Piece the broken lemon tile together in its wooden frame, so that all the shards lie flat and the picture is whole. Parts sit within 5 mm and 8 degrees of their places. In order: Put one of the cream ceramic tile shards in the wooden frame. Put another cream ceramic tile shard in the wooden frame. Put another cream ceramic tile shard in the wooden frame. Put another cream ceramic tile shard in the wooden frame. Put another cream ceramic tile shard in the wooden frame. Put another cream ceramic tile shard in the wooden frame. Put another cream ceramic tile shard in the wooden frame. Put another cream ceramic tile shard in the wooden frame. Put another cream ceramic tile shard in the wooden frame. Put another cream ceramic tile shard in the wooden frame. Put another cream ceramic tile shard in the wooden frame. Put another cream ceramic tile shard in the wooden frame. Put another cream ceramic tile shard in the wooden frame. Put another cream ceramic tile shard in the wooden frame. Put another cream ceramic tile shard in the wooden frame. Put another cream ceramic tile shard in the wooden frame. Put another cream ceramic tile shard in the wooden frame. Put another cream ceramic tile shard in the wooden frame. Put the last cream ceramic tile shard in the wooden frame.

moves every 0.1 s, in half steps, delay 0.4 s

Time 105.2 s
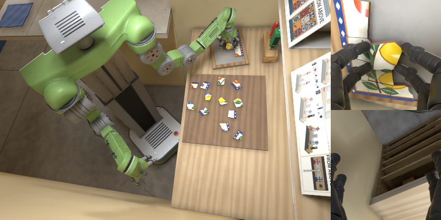C566 R423773280500600500561500580126t518426647i518574647m482574647r482426647e375736334 L555786475513599501401513494043t518529646i518470646m482470646r482521646e487744432

hold
L497498501
hold
hold
Lt500493499i500510498m500511498r500490497
L497500501t500498499i500503499m500504499r500497499
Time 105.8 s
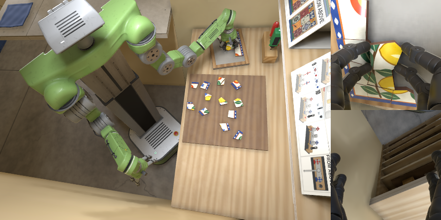C566 R423773280500600500561500580126t518426647i518574647m482574647r482426647e375736334 L556788476513599501401513495043t518529646i518470646m482470646r482521646e486745432

Lt500501500i500499500m500499500r500501500
L498498499t500501500i500499500r500501500
L498498499t500501500i500498500m500498500r500501500
L498496499t500502500i500498500m500498500r500502500
L498484499t500506500i500494500m500494500r500507500
L496472494500502500500t500511500i500489500m500489500r500518500
L489470469501512503500t500508500i500492500m500491500r500516500
L480478439503524503500
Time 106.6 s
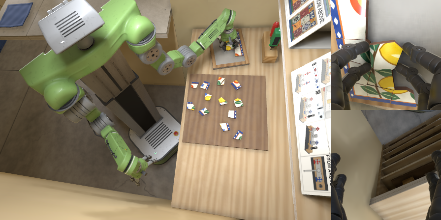C566 R423773280500600500561500580126t518426647i518574647m482574647r482426647e375736334 L556788476513599501401513495047t518531647i518468646m482469646r482524646e486745432

L473486410505536504500t500501500
L469494389505546504500
L466500381504550506500
L466500381504550506500
L466500381502548505500
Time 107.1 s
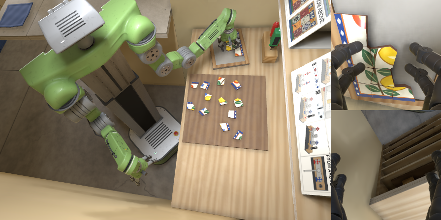C566 R423773280500600500561500580126t518426647i518574647m482574647r482426647e375736334 L554783469512599501401512504066t518541646i518459646m482459646r482540647e485745429

L466500381501548507500
L466500381501550507500
L468502380501550507500
L477500380502550505500
L486500379500550504500
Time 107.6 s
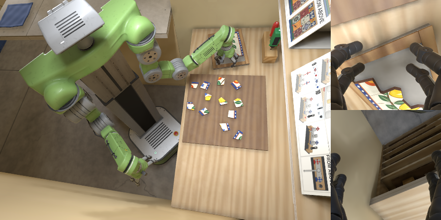C566 R423773279500600500561500580126t518426647i518574647m482574647r482426647e375736334 L546782438509600501412508546067t518541647i518459646m482458646r482541646e473749413

L489500378499550506500
L486500379499548506500
L480500383498548506500
L474500398498544504500
L462500440498536504500
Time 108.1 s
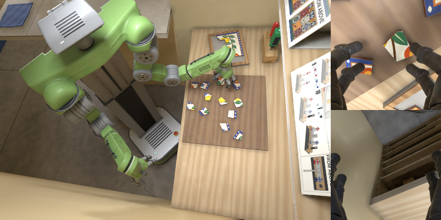C566 R423773279500600500561500580126t518426647i518574647m482574647r482426647e375736334 L540782405505600501442502581067t518541647i518459646m482458646r482541646e465748404

L456498486497526503500
L469498506497512501500
L487498505
hold
hold
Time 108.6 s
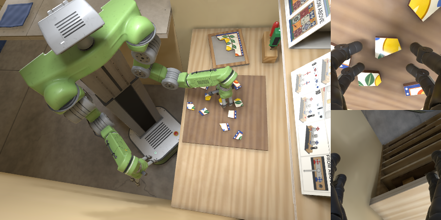C566 R423773279500600500561500580126t518426647i518574647m482574647r482426647e375736334 L534782378501600501479499598067t518541647i518459646m482458646r482541646e464745398

hold
hold
L498500504
hold
hold
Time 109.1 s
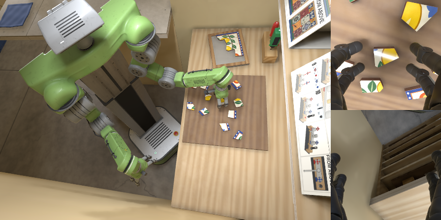C566 R423773279500600500561500580126t518426647i518574647m482574647r482426647e375736334 L530782379500600500484500599067t518541647i518459646m482458646r482541646e461745399

hold
L497522501500502500500t500497500i500503500m500503500r500497500
L495542502t500495500i500505500m500505500r500495500e490520504
L495540502t500495500r500495500e488514503
L497526503t500498500e493510501
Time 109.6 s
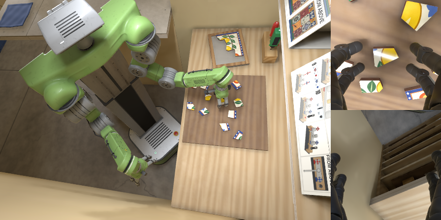C566 R423773280500600500561500580126t518426647i518574647m482574647r482426647e375736334 L531782379500600500484500599067t518541647i518459646m482458646r482541646e461745399

L497510503t500494499i500509499m500509499r500491499e497506501
Lt500498500i500502500m500502500r500498500e500502500
Lt500500501i500500501r500501500
Lt500502501i500497501m500497501
Lt500501500m500503500r500497500
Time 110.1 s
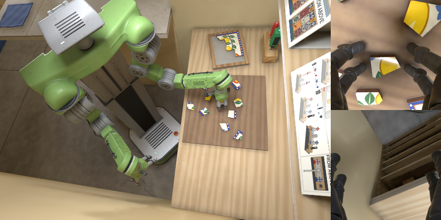C566 R423773279500600500561500580126t518426647i518574647m482574647r482426647e375736334 L530790379500600500485500599058t518537647i518463646m482463646r482537646e459749400

Lm500504500r500496500
Lm500504500
Lm500504500r500496500
hold
Lm500503501r500497501
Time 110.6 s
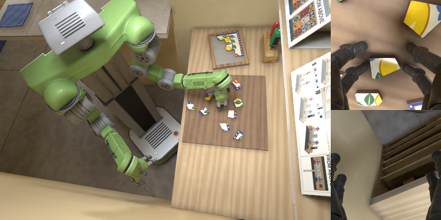C566 R423773279500600500561500580126t518426647i518574647m482574647r482426647e375736334 L530790379500600500485500599054t518535647i518466647m482467646r482533646e459749400

hold
hold
Lm500505500r500495500
Lm500506499r500494499
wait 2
L499488502
L502474501
L523462501500504500500
L543460512503508499500e540464493
L541474552503510499500
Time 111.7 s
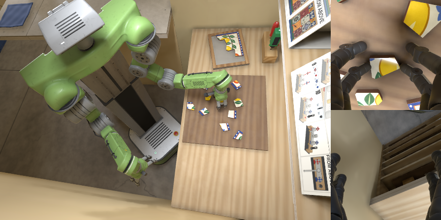C566 R423773279500600500561500580126t518426647i518574647m482574647r482426647e375736334 L530790379500600500485500599055t518535647i518465647m482469647r482531647e459749400

L528490597503512499500
L515498617503512499500
L503496621505512498500
L483498617505514498500
L470498611505514498500
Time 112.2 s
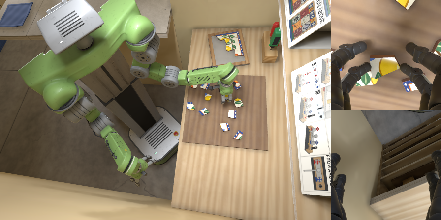C566 R423773279500600500561500580126t518426647i518574647m482574647r482426647e375735334 L538783387500600501491499600055t518535647i518465647m482469647r482531647e465742399

L479500611504512500500
L499498615506512501500
L510500619507514499500
L513500623505514498500
L513498623504512500500
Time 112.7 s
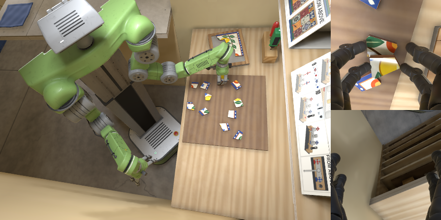C566 R423773280500600500561500580126t518426647i518574647m482574647r482426647e375736334 L536782418502600504504496600055t518535647i518465647m482469647r482531647e461741405

L514496621506512501500
L512498620507514499500
L512498620507514499500
L512498616507512499500
L513498608505512498500
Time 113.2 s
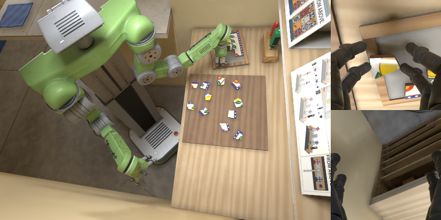C566 R423773280500600500561500580126t518426647i518574647m482574647r482426647e375736334 L538782451502600507516493599055t518535647i518465647m482469647r482531647e468739414

L509504586505510498500
L505510561505506498500
L502508531
hold
hold
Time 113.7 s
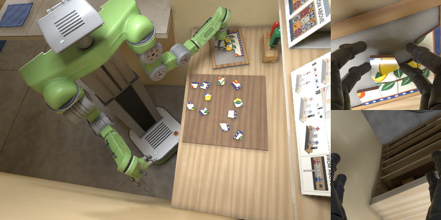C566 R423773280500600500561500580126t518426647i518574647m482574647r482426647e375736334 L542783482503599510527490596055t518535647i518465647m482469647r482531647e479735428

hold
hold
hold
L499500502500502500500
L498504504
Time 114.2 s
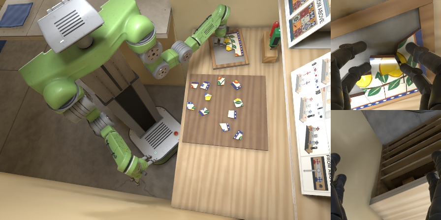C566 R423773280500600500561500580126t518426647i518574647m482574647r482426647e375736334 L542784488504599512529488595055t518535647i518465647m482469647r482531647e481734432

L497512501
L498518499
L500512500501502498500
L504504502501504498500
hold
L502502501r500497500
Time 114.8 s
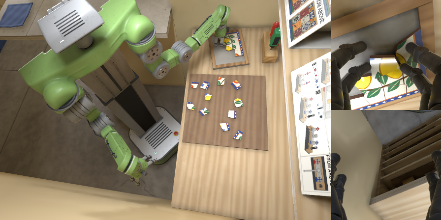C566 R423773280500600500561500580126t518426647i518574647m482574647r482426647e375736334 L542786488503599512530488595055t518535647i518465647m482469647r482531647e481735433

L501502503
hold
hold
hold
Lm500503500r500498500
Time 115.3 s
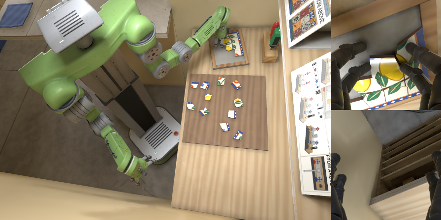C566 R423773280500600500561500580126t518426647i518574647m482574647r482426647e375736334 L543788488504599512531487594055t518535647i518465647m482469647r482531647e481736433

L498502499m500500501r500499500
Lt500501500i500499500m500499500r500501500
Lt500502500i500498500m500499500r500502500
Lt500503500i500497500m500497499r500503500
L498498499t500504500i500496500m500496500r500504500
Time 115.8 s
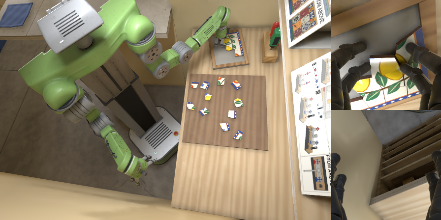C566 R423773280500600500561500580126t518426647i518574647m482574647r482426647e375736334 L544788489505599512531487594055t518535647i518465647m482468648r482531647e481736433

L498488499t500506500i500493500m500488499r500512500
L498480499t500503500m500491499r500512499
L497482501i500497500m500494499r500507499
Li500501500m500499500r500501500
Li500501500
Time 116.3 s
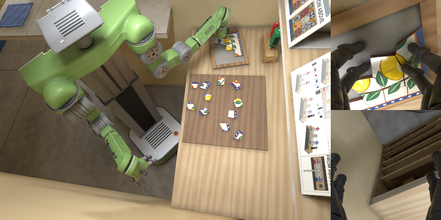C566 R423773280500600500561500580126t518426647i518574647m482574647r482426647e375736334 L544787488504599512531487594064t518540647i518461647m482464647r482536647e482735433

L498498499
Lr500499500
hold
L499492482498496499500t500495500i500505500m500505500r500495500
L501482452498488499500
L501480420498482499500t500499500i500501500m500501500r500499500
L500488392496476498500t500496499i500506499m500506499r500494499
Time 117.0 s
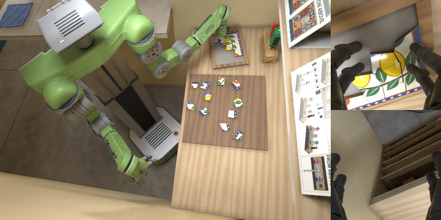C566 R423773280500600500561500580126t518426647i518574647m482574647r482426647e375736334 L544785489504599512531487594067t518541647i518458647m482458647r482542647e482734433

L502496377494470498500t500499500i500502500m500502500r500498500
L503500375494470498500t500496499i500505499m500505499r500495499
L503500375496470500500t500501500i500499500m500499500r500501500
L503500375494470499500
L503500375494470499500
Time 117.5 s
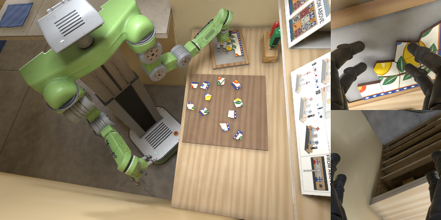C566 R423773280500600500561500580126t518426647i518574647m482574647r482426647e375736334 L544782473504599511519489598060t518538646i518462647m482462647r482538647e478736425

L501500374494470499500
L501500374494470499500
L502500373496470500500
L503500375496470498500
L503498375494470498500
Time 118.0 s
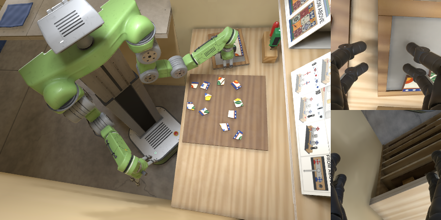C566 R423773280500600500561500580126t518426647i518574647m482574647r482426647e375736334 L546782439503600509490492599057t518536646i518464646m482464646r482536646e473741412

L503498375494470499500
L503498375494470499500
L503498375494470499500
L503498375494470499500
L503498375496470500500
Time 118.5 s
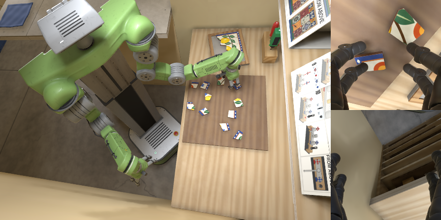C566 R423773279500600500561500580126t518426647i518574647m482574647r482426647e375736334 L548782405502600507463495593057t518537646i518464646m482464646r482536646e473744403

L503498375496470500500
L501498374494470498500
L501498374494470498500
L502496377496470500500
L502496383496472500500
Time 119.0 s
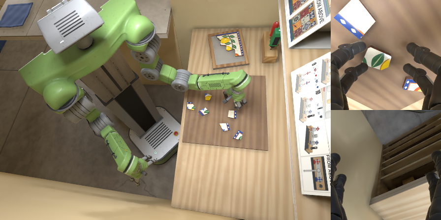C566 R423773279500600500561500580126t518426647i518574647m482574647r482426647e375736334 L549782371501600504438497579057t518537646i518464646m482464646r482536646e480744392

L501496400496476500500
L500498424496482498500
L501496452496488498500
L500496480
hold
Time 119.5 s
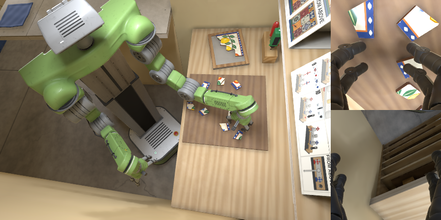C566 R423773279500600500561500580126t518426647i518574647m482574647r482426647e375736334 L551782337500600502419499558057t518537646i518464646m482464646r482536646e489743376

Le493482506
hold
hold
Le497492503
L497498501
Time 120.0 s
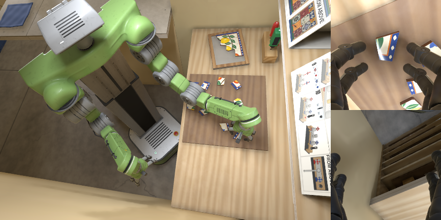C566 R423773279500600500561500580126t518426647i518574647m482574647r482426647e375736334 L551782326500600501414499550057t518537646i518464646m482464646r482536646e492740370

hold
hold
L497522501t500496500i500505500m500505500r500495500e500520500
L497544501500502500500e496526505
L497542501t500496500e494518504
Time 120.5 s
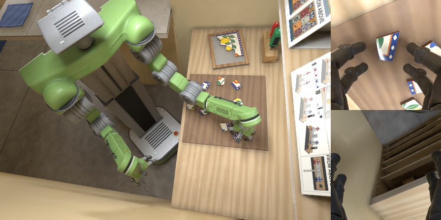C566 R423773279500600500561500580126t518426647i518574647m482574647r482426647e375735334 L551782326500600500414500551057t518537646i518464646m482464646r482536646e491739370

L497524501i500503500m500503500r500497500e496508505
Lt500494500i500508499m500509499r500491499e497506503
L497502501t500499500i500501500m500501500r500499500
Lt500496499i500506499m500506499r500494499
Lt500502501i500496501m500496501r500504501
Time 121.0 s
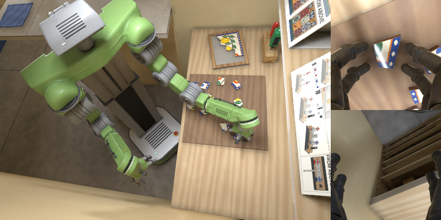C566 R423773279500600500561500580126t518426647i518574647m482574647r482426647e375736334 L551790326500600500414499551049t518533646i518468646m482468646r482532646e490743371

Lt500498501i500501501m500501501r500499501
Lt500496501i500503501m500503501r500497501
Lt500495500
L499504502t500494500i500505500m500505500r500495500
Lt500499500i500501500m500505500r500495500
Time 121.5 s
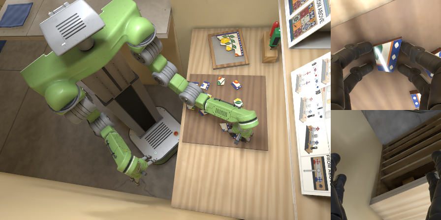C566 R423773279500600500561500580126t518426647i518574647m482574647r482426647e375736334 L551790326500600500414500551042t518530646i518472646m482472646r482527646e490743371

L497504503m500505500r500495500
L497504503500500500500m500505500r500495500
Lm500505500r500495500
Lt500498500m500501500r500499500
Lt500494498i500507498m500505498r500494498
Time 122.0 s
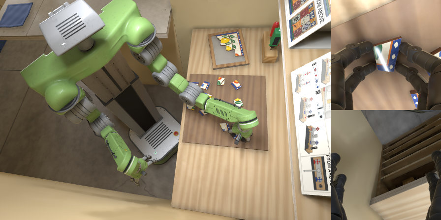C566 R423773279500600500561500580126t518426647i518574647m482574647r482426647e375736334 L551790326500600500414500551037t518526647i518473647m482477647r482523647e491743371

Lt500491497i500512497m500511496r500489496
L499502502t500489497i500515496m500514495r500486495
L499490502
L497474507
L495460533500496500500
L492458564501492498500
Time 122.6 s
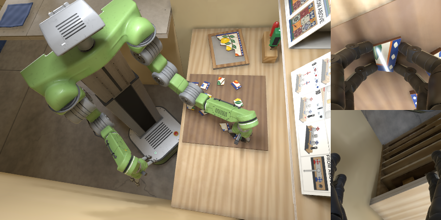C566 R423773279500600500561500580126t518426647i518574647m482574647r482426647e375736334 L551790326500600500414500551035t518524646i518474646m482480646r482520646e490743371

L491470594501490498500
L488486615501486498500
L487498623500484500500
L488500625502484501500
L489500623503486499500
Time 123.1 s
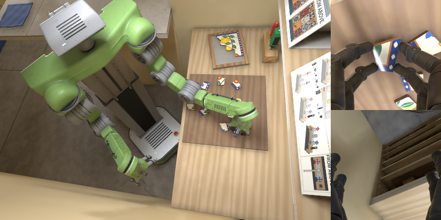C566 R423773279500600500561500580126t518426647i518574647m482574647r482426647e375736334 L550783335501600500412501548034t518524647i518474646m482480646r482520646e489743374

L489500623503486499500
L487500623503484499500
L486500625503484499500
L486500625502484501500
L488500625502484501500
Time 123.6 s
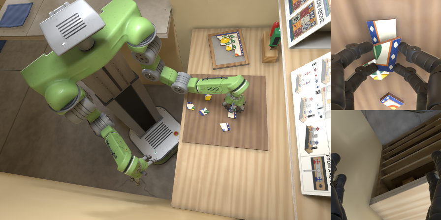C566 R423773280500600500561500580126t518426647i518574647m482574647r482426647e375736334 L547782368503600499407503536034t518524647i518474646m482480646r482520646e479748391

L489500623501486498500
L487500623501486498500
L486500625503484499500
L488498625503484499500
L488498625501484498500
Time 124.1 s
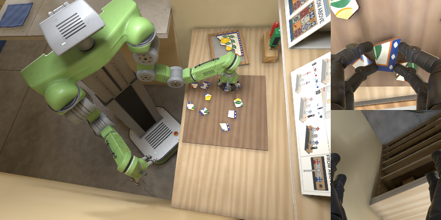C566 R423773280500600500561500580126t518426647i518574647m482574647r482426647e375736334 L544782401504600500402504522034t518524647i518474646m482480646r482520646e471749402

L486498625502484496500
L486500625503486497500
L486500625503486499500
L486498625501484498500
L487498623501484498500
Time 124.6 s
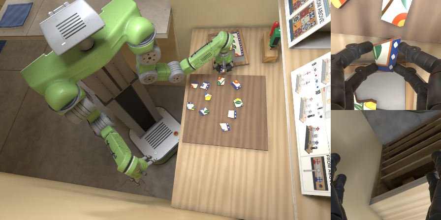C566 R423773279500600500561500580126t518426647i518574647m482574647r482426647e375736334 L541782434506600500400506508034t518524647i518474646m482480646r482520646e469749411

L486498625501484498500
L486498625502486496500
L487498618502486496500
L488500610501486498500
L488506589501488498500
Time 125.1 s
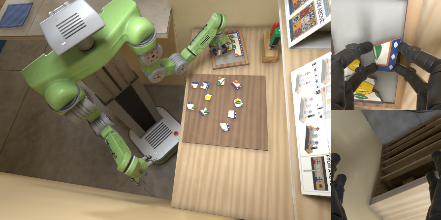C566 R423773280500600500561500580126t518426647i518574647m482574647r482426647e375736334 L537782467507600500400507494034t518524647i518474646m482480646r482520646e474748423

L491512561503492497500
L495508533
hold
Le493460495
hold
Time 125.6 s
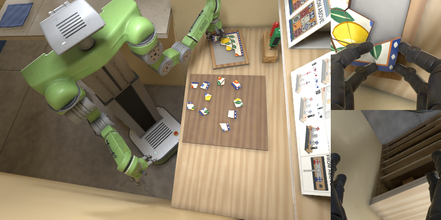C566 R423773280500600500561500580126t518426647i518574647m482574647r482426647e375736334 L534784495509600500402509482034t518524647i518474646m482480646r482520646e479744440

Le495460496
Le495460496
hold
hold
L496502498
L496504498500502500500
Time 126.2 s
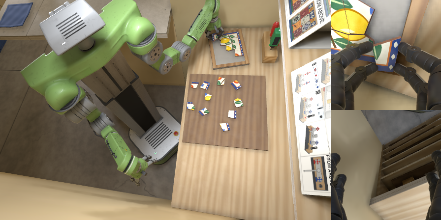C566 R423773280500600500561500580126t518426647i518574647m482574647r482426647e375736334 L534785498509600502402510481034t518524647i518474646m482480646r482520646e479744442

L496508498
L498510499
L500508500500502500500
hold
L499500497500502500500
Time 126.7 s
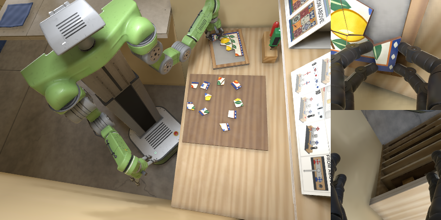C566 R423773280500600500561500580126t518426647i518574647m482574647r482426647e375736334 L534786498509600502402509482034t518524647i518474646m482480646r482520646e479744441

hold
hold
hold
hold
L498500499t500493498i500511497m500510497r500491497
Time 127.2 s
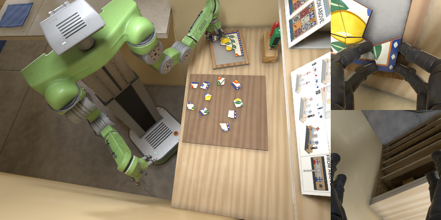C566 R423773280500600500561500580126t518426647i518574647m482574647r482426647e375736334 L534787498509600502402509483034t518524647i518474646m482480646r482520646e479745441

L498502499t500498499i500504499m500503499r500497499
L498500499t500501500i500499500m500499500r500501500
Lt500501500i500499500m500499500r500501500
Lt500502500i500498500m500498500r500502500
L498496499t500503500i500498500m500498500r500502500
L498486499t500507500i500495500m500492500r500507500
L496474494500502500500t500511500i500490500m500486500r500513500
L489474469500514500500t500512500i500488500m500484500r500516500
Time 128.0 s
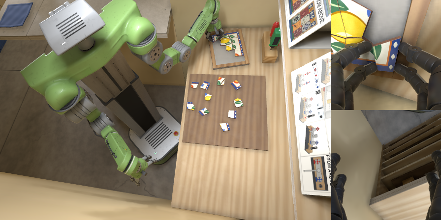C566 R423773280500600500561500580126t518426647i518574647m482574647r482426647e375736334 L534787498509600502402509483037t518525646i518472647m482479646r482521646e479745441

L482480440502528501500t500508500i500492500
L475490411504542502500i500497500
L470496392504552502500
L467498384503556503500
L466500381503556503500
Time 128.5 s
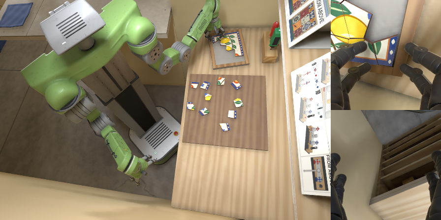C566 R423773280500600500561500580126t518426647i518574647m482574647r482426647e375736334 L533784495509600501401509488057t518536646i518463647m482466647r482533646e478744440

L468500382503556503500
L471500383502556505500
L488500386502558505500
L511500387500556504500
L529500386501556503500
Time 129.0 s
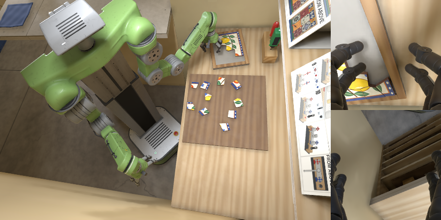C566 R423773279500600500561500580126t518426647i518574647m482574647r482426647e375736334 L525782464509600502408507538064t518540646i518460647m482460646r482540646e462749416

L538502386501556503500
L548502392501556503500
L556498398501556503500
L549498395499558502500
L534498389499558502500
